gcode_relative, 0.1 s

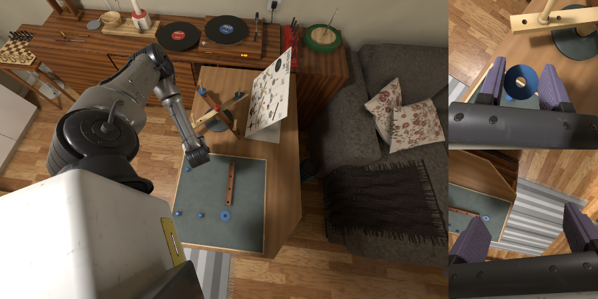R 546 -251 513, 0 0 -100, 0 -100 0, 94. L 198 427 170, 6 73 -68, 100 -8 0, 44. Base. Head 66 68. Camera 183 52 907, 16 35 -92, 91 -41 0

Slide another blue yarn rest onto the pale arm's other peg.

T2 G91 G1 X8.1 Y19.5 Z12.9 A-0.3 B0.1 C-0.7 S33.5
